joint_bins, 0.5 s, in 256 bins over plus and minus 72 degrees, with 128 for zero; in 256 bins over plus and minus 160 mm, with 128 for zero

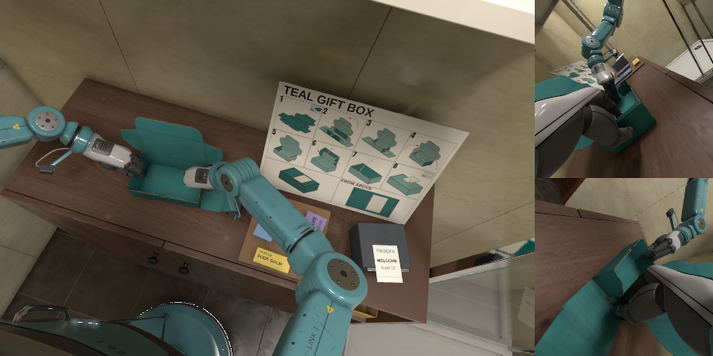R joints 63 22 -79 79 76 -42 -57, 517 -3 21, 34 4 -94, -13 99 0, 0, tips 16 40 124, 17 51 125, 6 46 63. L joints 65 49 -86 83 -51 43 99, 474 171 39, 3 -26 -97, -12 96 -26, 0, tips 16 -41 122, 16 -62 124, 7 -43 72. Torso joints 324. Base. Camera 210 -199 797, 43 5 -90, 28 -96 8

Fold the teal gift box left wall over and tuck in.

128 128 128 127 129 128 127 0 128 128 128 128 128 128 128 128 128 124 124 129 121 130 128 122 0 128 127 128 129 130 128 128 128 124 128 128 128 128
